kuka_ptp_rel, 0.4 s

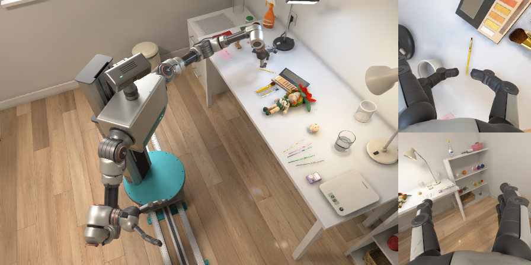R joints 6 39 63 125 -94 82 -99, 423 -493 274, 96 26 -7, 25 -96 -13, 126, tips 0 -75 145, 23 74 147, 0 74 147, -23 74 147. L joints 48 72 -17 74 -129 95 -112, 559 719 89, 28 34 -90, -6 -93 -37, 20, tips 0 20 129, 23 -103 129, 0 -18 131, -23 -103 129. Torso joints 465. Base. Camera 746 -779 1308, -26 55 -80, 93 35 -6

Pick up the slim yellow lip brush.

R: PTP_REL {A1 0.01, A2 0.01, A3 -0.08, A4 -0.01, A5 -0.05, A6 -0.03, A7 0.01}
L: PTP_REL {A1 6.92, A2 -4.85, A3 -2.60, A4 -9.99, A5 -3.16, A6 3.79, A7 -6.34}
L: GRIP(20.3)
